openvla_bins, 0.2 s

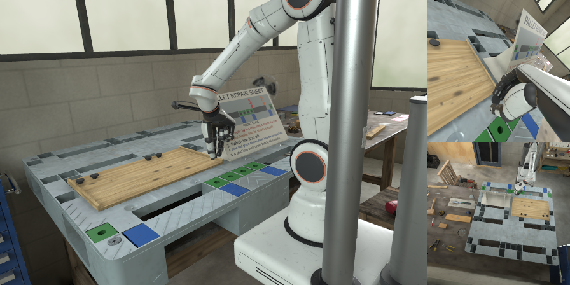R 3 40 1098, 5 96 28, 31 -28 91, 21, tips 22 44 176, 33 88 178, 8 86 178, -15 61 80, -31 60 72. Base. Camera 1396, -6 -96 -28

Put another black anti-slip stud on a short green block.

163 124 132 128 128 128 12 128 128 128 128 128 128 128 128 128 128 128 128 128 128 128 128 128 128
